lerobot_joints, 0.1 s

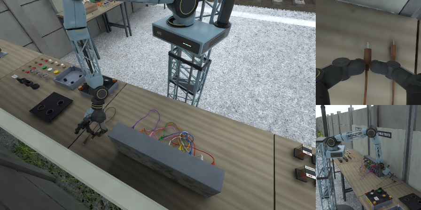R joints 23 71 17 104 -17 -24 59, 786 -32 73, 56 20 -81, 43 -90 8, 6, tips 0 -17 158, 30 97 175, 0 12 161, -30 105 172. Torso joints 822. Camera 781 546 855, -43 -46 -78, -70 71 -3
{"j1.pos": 23.0, "j2.pos": 71.2, "j3.pos": 16.7, "j4.pos": 104.2, "j5.pos": -17.3, "j6.pos": -24.1, "j7.pos": 59.4, "grip.pos": 4, "thumb_x.pos": 0.0, "thumb_y.pos": -17.1, "thumb_z.pos": 158.2, "index_x.pos": 30.3, "index_y.pos": 97.3, "index_z.pos": 175.1, "middle_x.pos": 0.0, "middle_y.pos": 12.2, "middle_z.pos": 160.6, "ring_x.pos": -30.3, "ring_y.pos": 104.7, "ring_z.pos": 171.9, "t1.pos": 821.9}

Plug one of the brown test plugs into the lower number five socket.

{"j1.pos": 21.4, "j2.pos": 67.0, "j3.pos": 14.9, "j4.pos": 112.1, "j5.pos": -16.4, "j6.pos": -28.7, "j7.pos": 60.8, "grip.pos": 0, "thumb_x.pos": 0.0, "thumb_y.pos": -7.1, "thumb_z.pos": 152.7, "index_x.pos": 30.3, "index_y.pos": 95.2, "index_z.pos": 175.6, "middle_x.pos": 0.0, "middle_y.pos": -2.8, "middle_z.pos": 152.1, "ring_x.pos": -30.3, "ring_y.pos": 101.5, "ring_z.pos": 173.4, "t1.pos": 821.8}
